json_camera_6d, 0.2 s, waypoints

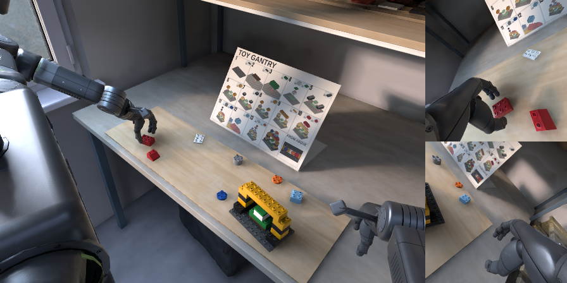R 345 226 698, 0 78 63, 38 -58 72, 54, tips 14 12 124, 23 80 125, 6 81 125, -10 40 66, -22 39 59. L -239 -24 1078, 0 78 63, -44 56 -70, 49, tips 15 -15 125, 23 -78 125, 6 -79 125, -10 -41 66, -22 -39 59. Base. Camera 705, 0 -78 -63
{"right": {"position": [0.345, 0.226, 0.698], "rotation": [-0.923, -0.244, 0.297, 0.384, -0.580, 0.718], "gripper": 0.054, "thumb": [0.014, 0.012, 0.124], "index": [0.023, 0.080, 0.125], "middle": [0.006, 0.081, 0.125], "ring": [-0.010, 0.040, 0.066], "little": [-0.022, 0.039, 0.059]}, "left": {"position": [-0.239, -0.024, 1.078], "rotation": [0.897, 0.280, -0.342, -0.442, 0.562, -0.699], "gripper": 0.049, "thumb": [0.015, -0.015, 0.125], "index": [0.023, -0.078, 0.125], "middle": [0.006, -0.079, 0.125], "ring": [-0.010, -0.041, 0.066], "little": [-0.022, -0.039, 0.059]}, "base": [0.000, 0.000, 0.000]}

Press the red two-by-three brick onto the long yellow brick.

{"right": {"position": [0.345, 0.226, 0.698], "rotation": [-0.923, -0.244, 0.296, 0.384, -0.580, 0.719], "gripper": 0.054, "thumb": [0.015, 0.012, 0.124], "index": [0.023, 0.081, 0.125], "middle": [0.006, 0.081, 0.125], "ring": [-0.010, 0.040, 0.066], "little": [-0.021, 0.039, 0.060]}, "left": {"position": [-0.240, -0.013, 1.087], "rotation": [0.897, 0.280, -0.341, -0.442, 0.563, -0.699], "gripper": 0.041, "thumb": [0.015, -0.019, 0.125], "index": [0.023, -0.073, 0.125], "middle": [0.006, -0.074, 0.125], "ring": [-0.010, -0.041, 0.066], "little": [-0.021, -0.039, 0.059]}, "base": [0.000, 0.000, 0.000]}
